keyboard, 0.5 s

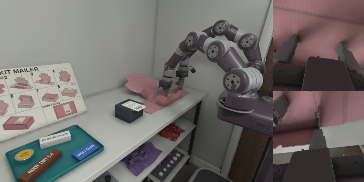R 348 339 1083, -1 100 -8, 68 6 73, 0. L 208 404 1035, -12 99 3, 67 6 74, 94. Base. Camera 423, 1 34 94, 100 -4 0

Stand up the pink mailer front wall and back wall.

L> a17 r15 s11 i2 l2
